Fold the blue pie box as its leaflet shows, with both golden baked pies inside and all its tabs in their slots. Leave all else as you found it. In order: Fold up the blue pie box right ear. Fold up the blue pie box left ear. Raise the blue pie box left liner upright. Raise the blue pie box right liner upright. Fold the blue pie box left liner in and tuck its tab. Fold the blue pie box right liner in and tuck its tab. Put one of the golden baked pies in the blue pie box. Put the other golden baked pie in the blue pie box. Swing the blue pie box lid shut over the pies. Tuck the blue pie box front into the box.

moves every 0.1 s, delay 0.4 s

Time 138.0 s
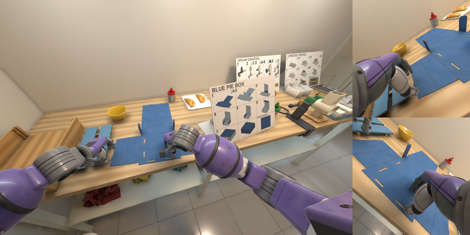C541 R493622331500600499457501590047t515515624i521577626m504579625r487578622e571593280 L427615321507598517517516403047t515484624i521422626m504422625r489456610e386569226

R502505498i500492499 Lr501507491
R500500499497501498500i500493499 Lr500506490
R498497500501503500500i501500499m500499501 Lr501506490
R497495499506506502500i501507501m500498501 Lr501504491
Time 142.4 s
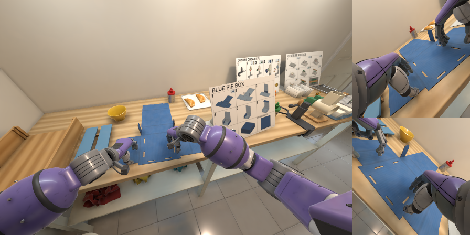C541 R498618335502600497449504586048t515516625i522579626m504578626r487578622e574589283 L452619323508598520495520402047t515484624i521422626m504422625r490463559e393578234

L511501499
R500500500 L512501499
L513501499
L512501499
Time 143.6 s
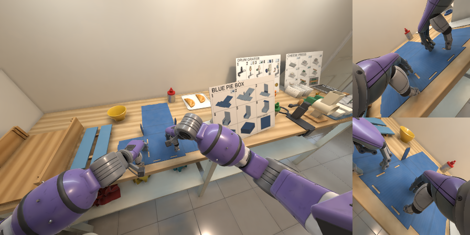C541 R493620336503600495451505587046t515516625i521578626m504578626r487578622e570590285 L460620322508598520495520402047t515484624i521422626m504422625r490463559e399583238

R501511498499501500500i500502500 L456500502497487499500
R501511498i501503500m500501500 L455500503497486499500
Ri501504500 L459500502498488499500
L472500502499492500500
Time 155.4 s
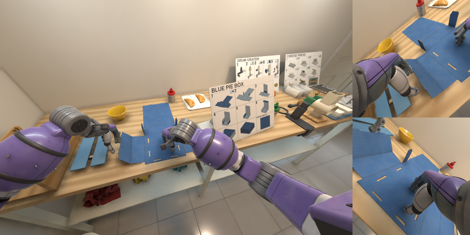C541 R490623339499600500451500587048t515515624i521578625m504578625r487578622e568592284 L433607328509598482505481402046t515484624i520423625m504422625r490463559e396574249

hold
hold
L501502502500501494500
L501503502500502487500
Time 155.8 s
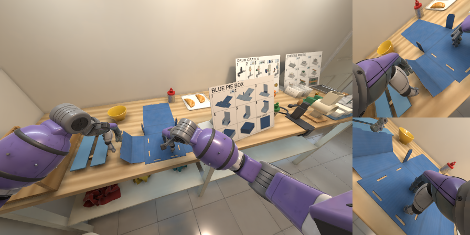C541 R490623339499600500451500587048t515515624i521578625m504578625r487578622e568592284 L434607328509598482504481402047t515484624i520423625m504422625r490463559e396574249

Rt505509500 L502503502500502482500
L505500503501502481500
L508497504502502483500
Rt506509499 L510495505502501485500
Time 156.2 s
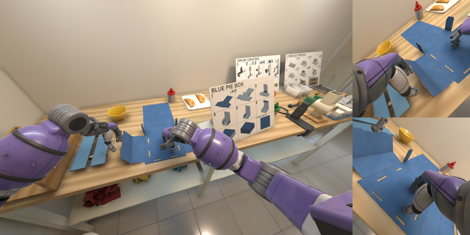C541 R490623339499600500451500587048t514515624i521578625m504578625r487578622e568592284 L434607328517597482501481402047t515484624i520423625m504422625r490463559e396574247

L515492506502501491500
L520491507502501498500
Rm500506502 L526490507502501507500
L529491508503501513500
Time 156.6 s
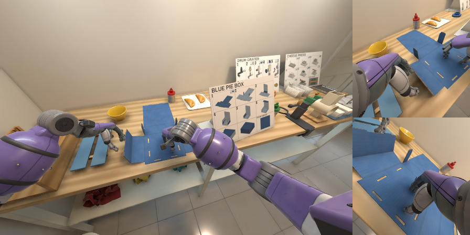C541 R490623339500600500451500587047t515515625i521578625m504578625r487578622e568592284 L438605329540590483494484401047t515484624i521423625m504422625r490463559e396577244

L533494508503501516500
L534498509503500517500
L533502509503500515500
Rt503507500 L532506509503500513500
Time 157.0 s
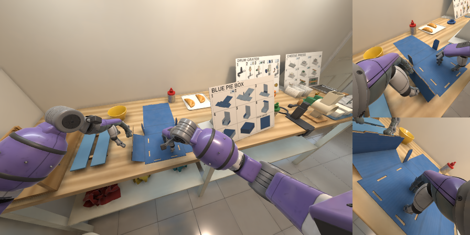C541 R490623339499600500451500587046t516517624i521578625m504578625r487578622e568592284 L448601332534593486494488401046t515484624i521423625m504422625r490463559e399577250

Rt503506500 L528509508502500509500
Ri500497500 L522511507500500505500
Rt502505500 L514509505
L506505503500500501500
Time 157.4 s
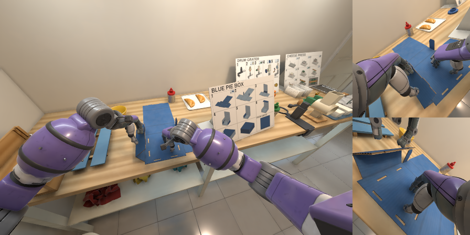C541 R490623339499600500451499587045t517518624i521578625m504578625r487578622e568592284 L461601335513599491496491400046t515484624i521424625m504422625r490463559e408577260

hold
Rt502504500
Rt501504500
L491498500e492495498
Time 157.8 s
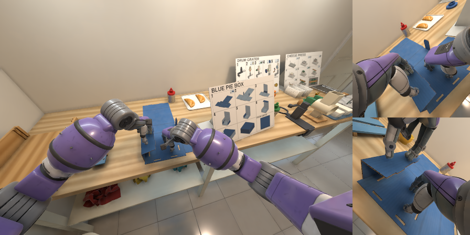C541 R490623339499600500451500587045t517518624i521578625m504578625r487578622e568592284 L468604336509599491497491400046t515484624i521424625m504422625r490463559e413578264

Rt501503500 L480493498499500499500
L473491496
Rt500503500 L471493495500500499500
L469495494501501499500
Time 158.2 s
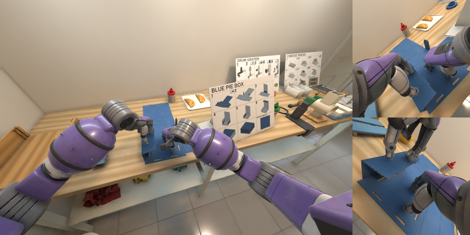C541 R490623339499600500451500587045t516518624i521578625m504578625r487578622e568592284 L467604336509599492497492400046t515484624i521423625m504422625r490463559e413578264

Rt500502500 L468497494
R501512497 L475491496501501501500
R503506498 L485481500502500504500
R504499498 L508482511502499509500
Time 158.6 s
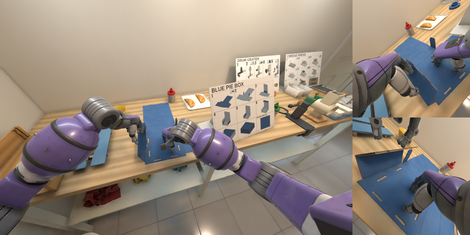C541 R490623339499600500452500587045t516517624i521578625m504578625r487578622e568592284 L455600333510599492496493400046t515484624i521423625m504422625r490463559e404575257

R506492499499500500500t499499500m501505502 L532493522501497515500
R515487503501504502500t499497500i500501500 L540513526500497514500
R525485506503509504500i500502500m500496499 L532532524
R530487505504512505500i500502500m499495498 L520545518500500502500e521513507
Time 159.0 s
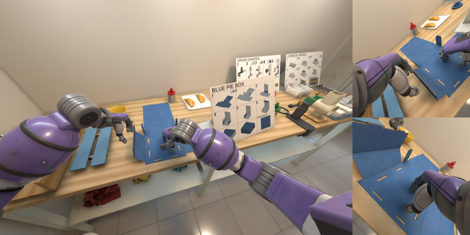C541 R491622337500600499451501587044t516519624i521576625m504581626r487578622e569592284 L449594333504600495497495400047t515484624i521423625m504422625r490463559e401572257

R531488505504512505500 L510548513e514514499
R531488505505512505500m500498499 L502545508e508514494
R531488506505512505500 L497541504e503513491
R528496505503511504500 L491531500
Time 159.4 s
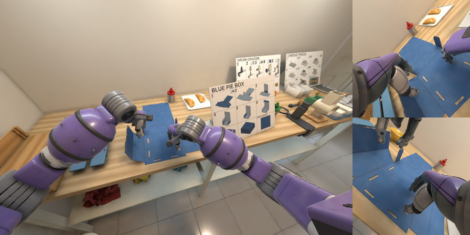C541 R500616339495600503461495592047t515516624i521577625m504580626r487578622e576591281 L461604342492599494500494400047t515484624i521422625m504422625r490463559e415574268

R522505504501508502500 L485515498
R517512503500505501500 L480506496
R514515502499504500500 L477503496
R509512501499503499500 L473502495
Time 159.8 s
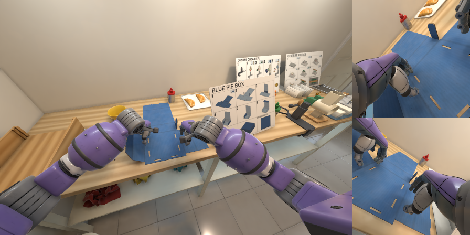C541 R511612342490599511476487596046t515516624i521577625m504578625r487578622e583590276 L461619345491599494500494400047t515484624i521422625m504422625r490463559e417578266

R504506500 L469502494
L469502494
L470501495
L476501496
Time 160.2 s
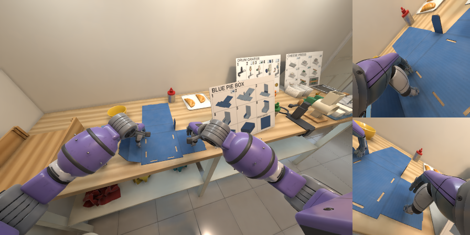C541 R518617343489599511484488598046t515516624i521577625m504578625r487578622e588590271 L451621343492600495500495400047t515484624i521422625m504422625r490463559e411578260

L484500497
L499499495
L515498492500502499500
L528499485499505497500
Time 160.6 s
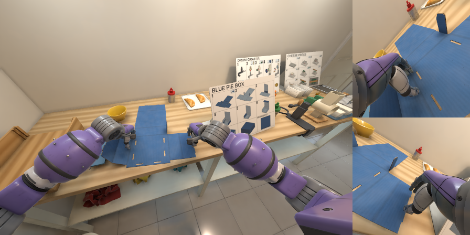C541 R519617343490599511485488598046t515516624i521577625m504578625r487578622e588590271 L439621341492600495500495400047t515484624i521422625m504422625r490463559e404577255

L533500478499507494500e499504494
L529504479499506494500e498504492
L520508485500505496500
L511508492500503498500
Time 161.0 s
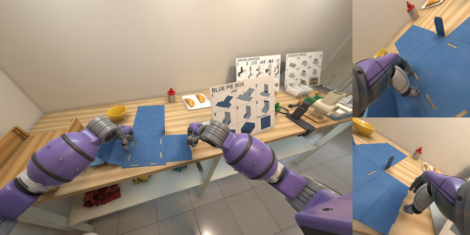C541 R519617343490599511485488598046t515516624i521577625m504578625r487578622e588590271 L444621337494600495496495400047t515484624i521422625m504422625r490463559e403578253

hold
hold
hold
hold
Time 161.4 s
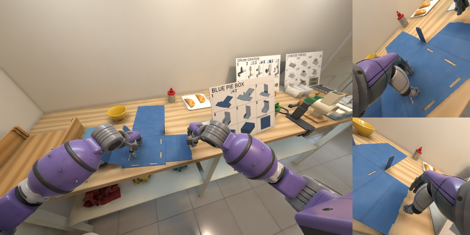C541 R519617343490599511485488598046t515516624i521577625m504578625r487578622e588590271 L453623331499600495488495401047t515484624i521422625m504422625r490463559e403580251

hold
R501501501
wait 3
L500503499t500498500i500503500m500502500r500502523
L500506499t500495500i500502500m500501500r498477556
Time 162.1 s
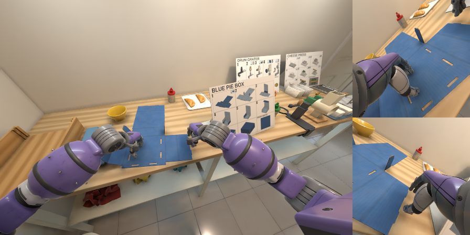C541 R519617343490599511485488598046t515516624i521577625m504578625r487578622e588590271 L453623331499600496488495401047t515484624i521422625m504422625r490463559e403580250

L500509499t500488498i500506499m500503499r497460558
L500511499t501482497i500510499m500505499
L500513498t500503501i500501501m500500501r499482508
L499515497m500499501r500494501
L499516496
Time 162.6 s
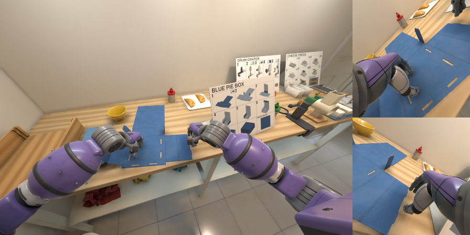C541 R519617343490599511485488598046t515516624i521577625m504578625r487578622e588590271 L453623331500600496488496401042t515481624i521423625m504424625r489457601e403580250

L499517496t499505500i501498501m500497501
Lt499505500
Lt499506500m500496501
Lt499506500i501497502
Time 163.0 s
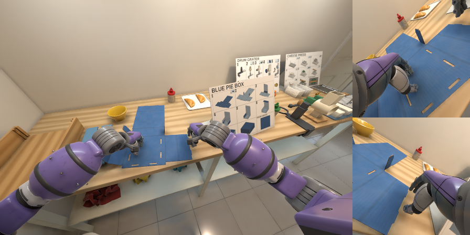C541 R519618343490599511485488598046t515516624i521577625m504578625r487578622e588590272 L453623332500600498488498401036t516477624i520426625m504427625r487426621e403580250

Lt499506500m500495502
Li502496502
R500501500 Lt500500501m500495502
R502504495500503500500 L499518496t500498501
R504507490501505501500
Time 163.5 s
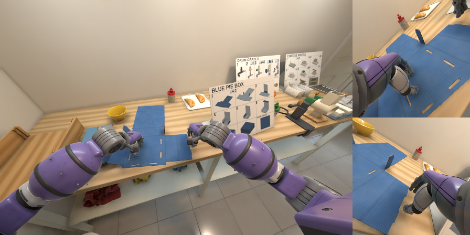C541 R519618343490599511485488598046t515516624i521577625m504578625r487578622e588590272 L453623332500600499489499401040t515482624i520427625m504426625r488424621e403581250

R504508487501505501500 Lt501497500i501495502
R504508489501505500500 Lm499495501
R501508495 Lt501497499
R499508500500503500500 Lt500499499i502494501
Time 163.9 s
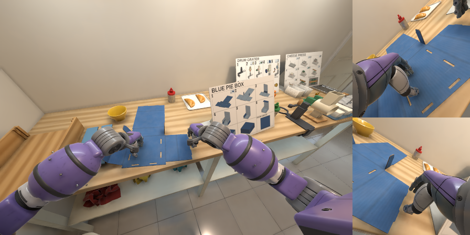C541 R519619341490599511487487598046t515516624i521577625m504578625r487578622e589591269 L453623332501600499489499401043t515484625i521426625m505426625r488424621e403581250

R498506501500505500500
R497504501500506500500 Lt500501500
R496503500500507500500 Li501493501
R496503501499507499500 Lm499498501
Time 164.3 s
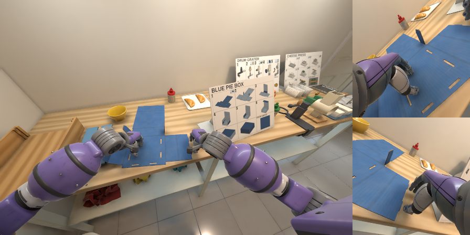C541 R521622337490599513493486599046t515516624i521577625m504578625r487578622e589593265 L453623332501600500489500401040t515481624i521427626m504424625r488424621e403581250

R496503501
Rt502498501 Li502493501
Rt503498501 Lm500499501
Li502492501
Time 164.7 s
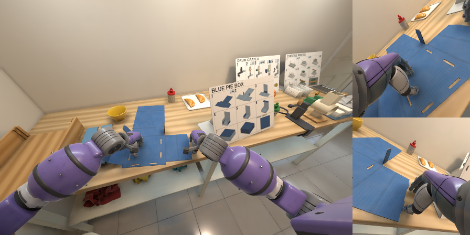C541 R520623337491599514502486599045t514517624i521577625m504578625r487578622e585596265 L453623332501600500489500401042t515481624i521426625m504423625r488424621e403581250

R499501502t504497500 Lm500500502
R498501502499501500500
R498500503498503501500t504497500
R498497504493505501500t505497501 Lt499500501m500500502
R498495504488505501500 Li502491502m500501502
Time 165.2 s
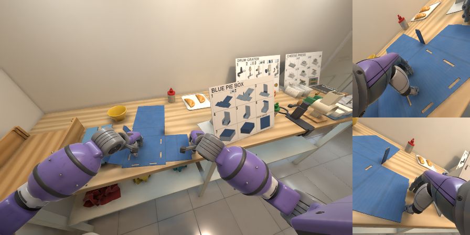C541 R519623337492599514504487599045t513517624i521577625m504578625r487578622e584596265 L453623332500600500488500401042t515481624i521426625m504423625r488424621e403581250

R497495505484503502500t506498501
R497497505481501503500t507498500 Lt499500500i501491501
R496498505480500503500t508498500 Li501490501
R494498504482498502500
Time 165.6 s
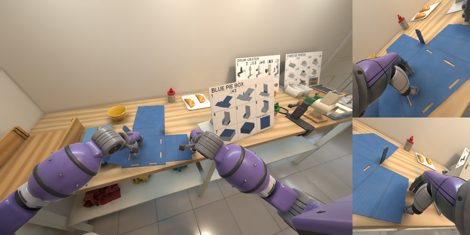C541 R519622338492599508509493599047t512516624i521577625m504578625r487578622e580596269 L453623332500600499488499401042t515481625i521426625m504423625r488424621e403581250

R491499502489494501500t509498500 Li501489501m500501501
R490499500496491501500
R490498500500487501500t511497501 Lt499500499
R490495500501485502500t511497501 Lm500502501
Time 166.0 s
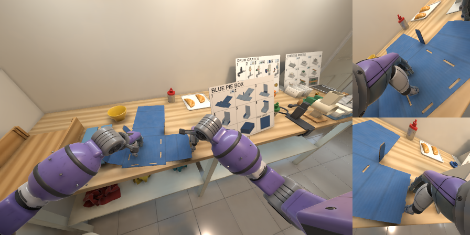C541 R519621338489598482510520598046t512516624i521577625m504578625r487578622e574594277 L453623332500600499488499401041t515482625i521426625m504424625r488424621e403581250

R491493500501487503500t510497501i502501500 Li501488501
R492491500501489504500i504501500
R492489500501490505500t505498500 Lt501500500
R493489500501491506500t501499500i505501501
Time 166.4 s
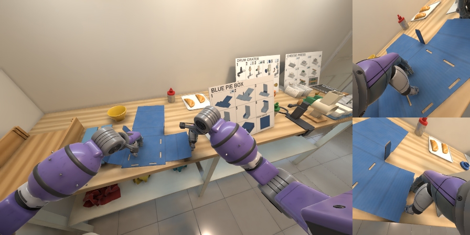C541 R518619338492597475496525597046t515516624i518577625m504578625r487578622e575593279 L453623332500600499489499401041t515482624i521426625m504424625r488424621e402581250

R493489501500492507500t495501500i504502501 Li502487500m501503501
R493489501500492508500t493502500i504503501
R492489501499494509500
R491490501499495511500t497501499i502504500
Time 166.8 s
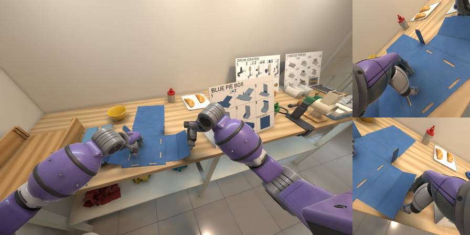C541 R517615338491597476482522596048t523514625i519576625m504578625r487578622e577591279 L453623332500600500488500401042t515482624i521426625m504424625r488424621e403581250

R489492501498495512500 Lt500496500i499500500m500502500
R488493501498496513500 Lt500492499i499504500
R487493501498497512500t499500500i500504500 Lt501488499i499507500m500504500
R484492500498497510500 Lt501488498
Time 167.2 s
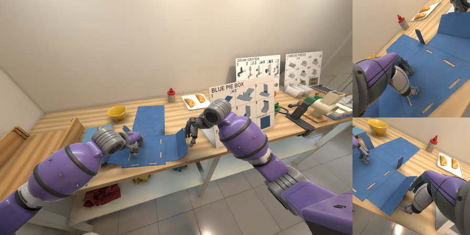C541 R514610338481595475472519594047t516515625i523576626m504578625r487578622e579591279 L453623332500600500488500401044t515482624i522423625m504424625r488424621e403581250

R480490499500498506500i499503500 Li500507500
R476489499503498500500 L499518494t499509501i500501501m500499501
R471489498506499492500 L499519494t499511502i500500501m500498501
R467491497508499487500 Lm501497501
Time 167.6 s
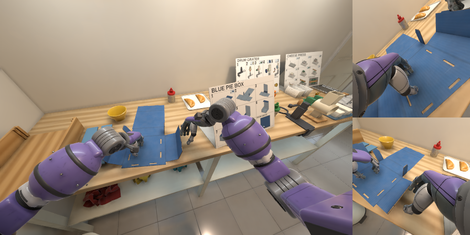C541 R509606338467590472464516592047t515516624i522578625m504578625r487578622e577593278 L453623333500600499488499401034t516474623i521424625m504426624r488424621e403581250

R464495497508500485500 Lt500506501
R463500497508500485500 Lt500507501
R465504497507501487500 Lt500508501
R468507497506500490500 Lt500509502i500501502m500497502
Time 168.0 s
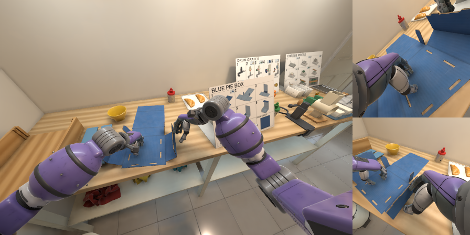C541 R499601337471593476462512592047t515516624i521578625m504578625r487578622e569592284 L453623333500600500488500401035t515476623i521425625m503426625r488424621e403581250

R473510498504500494500 Lt500509501
R479510499502500497500i500502501 Lt500509501m500496502
R489507501 L498520494
Li501501501
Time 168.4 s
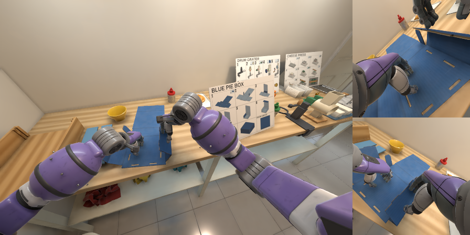C541 R485601335490599486465509593047t515516624i521578625m504578625r488578622e556590290 L454623333501600499488500401037t515478624i521425625m504426625r488424621e403581250

Lt499501500
Lt499500500
R503500502t500503500i500497499m500497500r500498500 Lt499499500i501501500
R512495503t500505500i500496499m500499500
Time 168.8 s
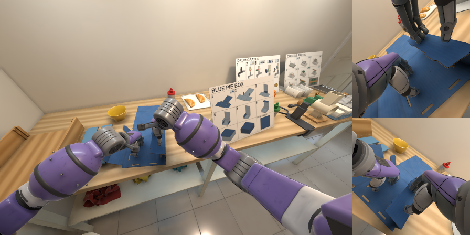C541 R478604335494599489465508593047t515516624i521578626m504578625r488578622e551590291 L454623333501600500488500401046t515486625i521424626m504425626r488424621e403581250

R521492503499500500500t501511499i499492499m500497500r500498500 Lt499498500i501502500
R527491504499499501500t501517497i499489499m500495499 Lt499497500
R528493504499498501500t500498500i500501500m500499500
R530496505500497501500e529496497 Lt499496499m499496501
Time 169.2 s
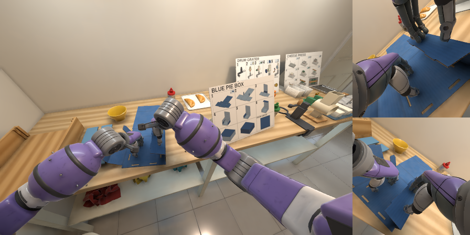C541 R480603335494599490465508593043t515518624i521577625m504576625r488577622e553590291 L454623333501600500488500401046t515485625i521424626m504425625r488424621e403581250

R529496505501495500500i501508501 Lt499495499
R528488505503492500500i500505501 L499519495t499495499i501503500
R521482507504487500500 Lt499496500
R505487513505479500500i500499500
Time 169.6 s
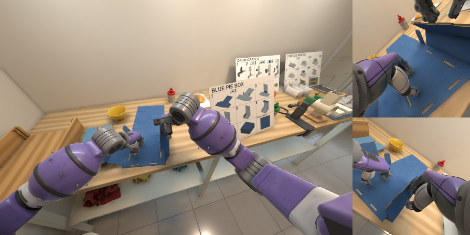C541 R492600336492599489463507593035t515523624i521573625m504574625r488576622e563589290 L454623333501600500489500401046t515485625i521424626m504425625r488424621e403581250

R490495520505472500500 Lt500498500i501504500m499497501
R482500524506469499500
R479502525506469499500 Lt500499500
R478507526505472500500 Li501505500
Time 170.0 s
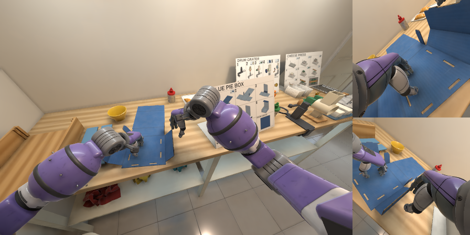C541 R500594339494600494445502583042t515519624i521577626m504575625r488576622e572585290 L453623332500600500489500401042t514481624i521423625m504424625r488424621e403581250

R477512530503476499500 Li501505501
R475520536501481498500 Lt501499500i501506501
R477525535500486498500
R485526523 Lt501500500
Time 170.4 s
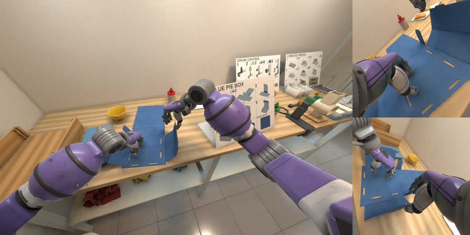C541 R493594349497600500415497552041t515519624i521576626m504575625r488576622e568579297 L454623332500600499489499401042t514481624i521423625m504424625r488424621e403581250

R493524513500498499500 Lm500498501
R498523507
R498520505
R499513503 Lt500501500i500505500m500499501
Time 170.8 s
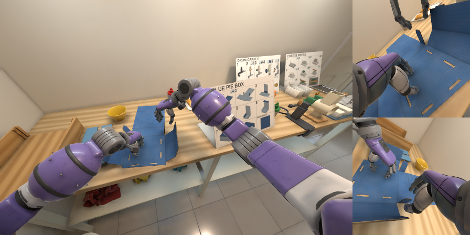C541 R484603361499600499405499533041t515519624i521576626m504575625r488576622e555575303 L454623332501600500489500401041t515481624i521425626m503424625r488424621e403581250

hold
Lm501499501
hold
hold
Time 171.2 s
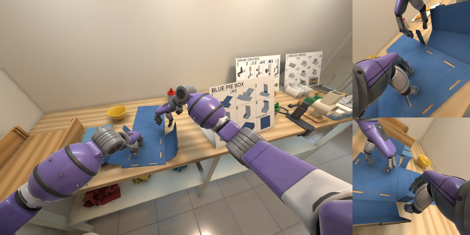C541 R484611363500600499405500533041t515519624i521576626m504575625r488576622e553576302 L454623333501600500489500401041t515481624i521425626m503424625r488424621e403581250

Lm501499501
R499501502 Lm501500501
Lt500501500
hold
L499519494i500505499
Lt500502500m500500501
Rt500501500i500498500m500504500r500504500 Lt500502501
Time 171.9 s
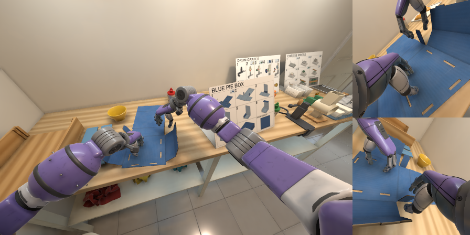C541 R483611363500600500406500533041t515519624i521576626m504575625r488576622e552576302 L454623333501600500489500401041t515481624i521425626m504424625r488424621e403581250

Rt501515501i501494501m500508500r500507500
Rt501516500i501490499r500507500
Rt502517499i501489499
Rt503517497i500489498 Li499505500
Ri499490498 Lm500500502
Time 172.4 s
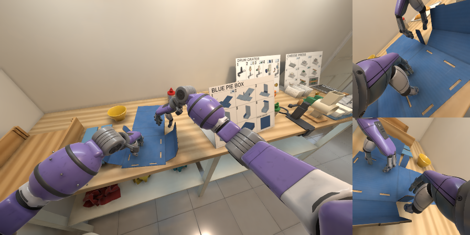C541 R483611363500600500406500533039t515522625i521573626m504579625r487580622e552576302 L454623333500600499489499401041t515481624i521425625m504425625r488424621e403581250

Rt501508498i499490497
Rt500504499i499490497
Rt500507497i499490496 Li500504500
Rt501511495i499489496
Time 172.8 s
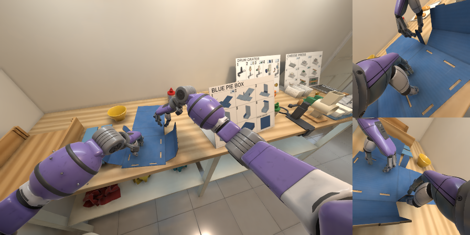C541 R483611363500600500406500533012t518543623i522560624m504583625r487583622e552576302 L454623333500600499488499401041t515481625i521425625m504425625r488424621e403581250

Rt500513494i499489495
Rt500515493i499488495 Lt501502500
Rt500516492
Rt501518491
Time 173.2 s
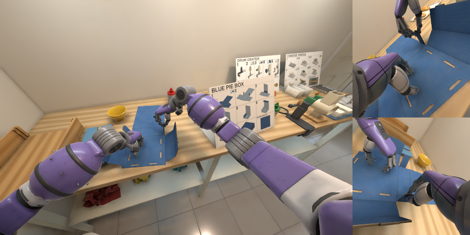C541 R483611363500600500406500533011t517544623i522557623m504583625r487584622e552576302 L454623333500600499488499401041t515481625i521425625m504425625r488424621e403581250

R499500495500499500500
R499499487500498500500 Lt501503500
R499500482500498500500
R498502479500498500500
R498505479499497500500 Li500503501m501499502
